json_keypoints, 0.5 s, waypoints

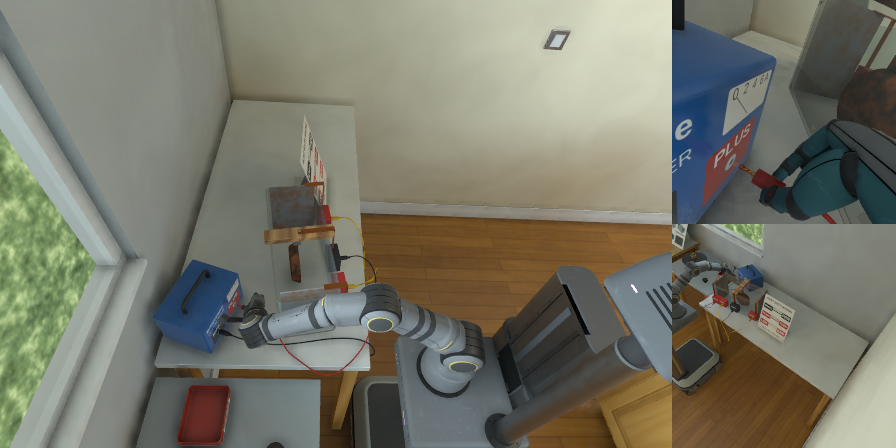R 615 -169 863, 41 -21 -89, -34 -94 6, 2, tips 14 30 105, 13 51 105, 6 38 52. Base. Camera 432 383 1906, -6 -65 -76, -100 2 7
{"arm": {"points": [566.5, -144.0, 969.9, 619.1, -158.7, 862.6, 611.8, -179.1, 864.0], "thumb": [13.7, 30.1, 104.8], "index": [12.9, 51.2, 105.3], "middle": [5.7, 37.8, 52.5]}, "base": [0.0, 0.0, 0.000]}

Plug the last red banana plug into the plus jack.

{"arm": {"points": [568.2, -147.7, 972.1, 621.9, -160.0, 865.1, 616.4, -179.1, 866.4], "thumb": [15.0, 42.7, 100.1], "index": [15.5, 38.1, 100.6], "middle": [5.7, 37.6, 53.0]}, "base": [0.2, 0.0, 0.000]}
